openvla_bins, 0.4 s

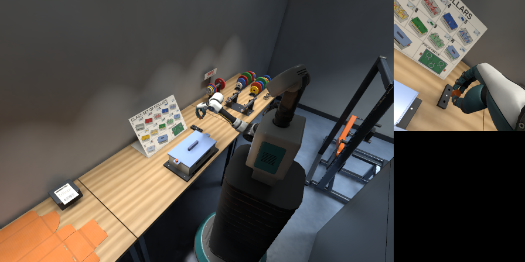R 25 -106 1517, -8 73 68, -78 -47 40, 10, tips 15 34 124, 23 59 125, 6 59 125, -10 43 56, -22 42 51. Base. Camera 1099, 5 -75 -65

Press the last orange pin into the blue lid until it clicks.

160 177 82 128 128 128 0 128 128 128 128 128 128 128 128 128 128 128 128 128 128 128 128 128 128
